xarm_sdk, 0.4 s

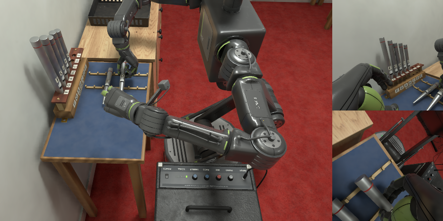R 447 -41 866, 47 19 -86, -88 -2 -48, 17, tips 15 31 124, 24 63 125, 6 63 125, -10 40 60, -21 40 55. L 442 275 1054, 14 -62 -77, -82 36 -44, 36, tips 15 -21 124, 24 -73 125, 6 -72 126, -10 -40 66, -21 -39 59. Base. Camera 356 858 1717, -8 -61 -79, -99 11 1
right.set_servo_cartesian([447.5, -41.2, 866.2, -150.8, 9.0, -84.0])
right.set_gripper_position(150)
right.move_thumb(15.2, 31.3, 124.0)
right.move_index(23.9, 63.3, 124.9)
right.move_middle(5.7, 63.2, 125.1)
right.move_ring(-9.9, 40.0, 60.5)
right.move_little(-20.9, 40.1, 54.6)
left.set_servo_cartesian([442.4, 275.4, 1053.6, -150.1, -27.5, -128.4])
left.set_gripper_position(321)
left.move_thumb(15.4, -21.3, 124.5)
left.move_index(24.2, -72.7, 125.5)
left.move_middle(6.1, -72.3, 125.7)
left.move_ring(-10.0, -40.3, 65.9)
left.move_little(-21.1, -38.9, 59.4)
base.move(0.0, 0.0, 0.0)

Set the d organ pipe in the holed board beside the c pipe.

right.set_servo_cartesian([470.2, -49.7, 904.7, -151.2, -3.6, -72.7])
right.set_gripper_position(21)
right.move_thumb(16.9, 50.5, 117.5)
right.move_index(22.5, 54.4, 122.1)
right.move_middle(5.3, 52.8, 121.1)
right.move_ring(-9.9, 40.9, 58.1)
right.move_little(-21.2, 41.1, 52.0)
left.set_servo_cartesian([442.6, 275.2, 1053.5, -150.1, -27.6, -128.4])
left.move_thumb(15.4, -21.4, 124.5)
left.move_ring(-10.1, -40.5, 65.5)
left.move_little(-21.5, -39.5, 58.9)
